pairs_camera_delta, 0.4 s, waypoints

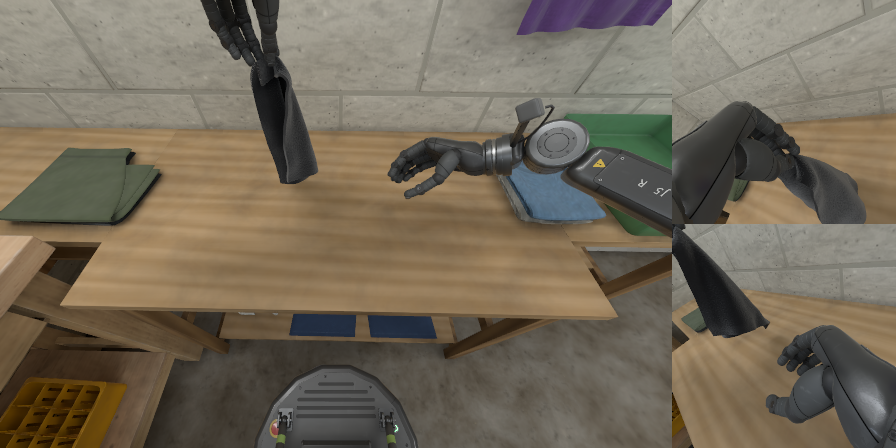R 127 -79 469, -76 59 28, -38 -75 55, 40, tips 15 19 125, 21 74 126, 4 74 126, -13 75 122, -27 77 109. L -97 -246 352, 0 35 94, 51 80 -31, 0, tips 14 -41 125, 26 -49 125, 3 -52 127, -13 -47 122, -28 -49 109. Base. Head 0 46. Camera 1270, 0 -59 -81

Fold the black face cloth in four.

R: position x=-4 y=-8 z=-4 rotation rx=-1.0 ry=+5.7 rz=+5.3 grip=-13 thumb thumb_x=+1 thumb_y=+7 thumb_z=-1 index index_x=+0 index_y=-4 index_z=+0 middle middle_x=+0 middle_y=-2 middle_z=+0 ring ring_x=+1 ring_y=-3 ring_z=+0 little little_x=+0 little_y=-3 little_z=+0 | L: position x=+6 y=-5 z=+4 rotation rx=+0.5 ry=-1.7 rz=-2.7 thumb thumb_x=+5 thumb_y=-31 thumb_z=-15 index index_x=-6 index_y=+12 index_z=-5 middle middle_x=+2 middle_y=+10 middle_z=-5 ring ring_x=+0 ring_y=+0 ring_z=+0 little little_x=+0 little_y=+0 little_z=+0 | base forward=+0 left=+0 turn_left=+0.0 | head pan=-0.2 tilt=+0.0
